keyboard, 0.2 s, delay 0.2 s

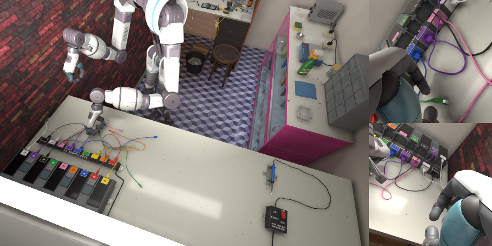R -630 903 831, 0 100 0, -46 0 -89, 2, tips 24 42 133, 27 75 135, 9 54 93. L -503 1083 551, 21 96 -18, 55 4 83, 12, tips 25 -35 133, 26 -81 135, 9 -54 92. Base. Camera 1102, 4 86 50, 100 -5 0

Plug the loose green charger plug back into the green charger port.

R> x1 L> d5 r4 s6 i6 e3 j6 x1
